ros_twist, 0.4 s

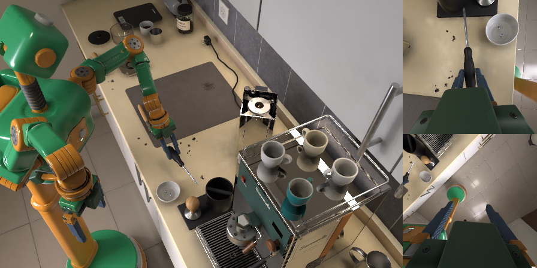R 347 -251 430, 0 0 -100, 0 -100 0, 80. L 338 227 59, 35 -17 -92, -60 -80 -8, 27. Camera 716 -569 1262, -20 59 -78, 95 32 0

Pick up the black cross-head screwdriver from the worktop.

right_twist: {linear: {x: -0.001, y: 0.000, z: 0.000}, angular: {x: 0.00, y: 0.00, z: 0.00}}
right_gripper: {position: 0.080}
left_twist: {linear: {x: -0.003, y: 0.001, z: 0.170}, angular: {x: 0.00, y: 0.00, z: 0.00}}
left_gripper: {position: 0.000}
